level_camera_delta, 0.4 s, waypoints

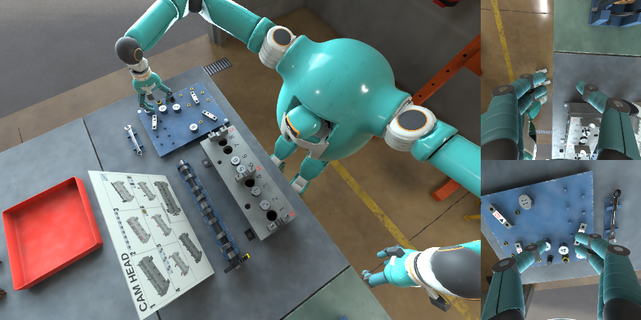R -319 668 538, 1 100 0, -91 0 -41, 44, tips 0 -31 146, 12 30 147, -12 30 147. L 338 610 -20, 1 100 0, -85 1 -53, 46, tips 0 33 146, 12 -31 147, -12 -31 147. Base. Camera 822, -1 91 41, 100 1 0

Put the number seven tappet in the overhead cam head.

R405572569501504501501t500500500i500500500m500500500 L500500500500500500501t500500500i500500500m500500500
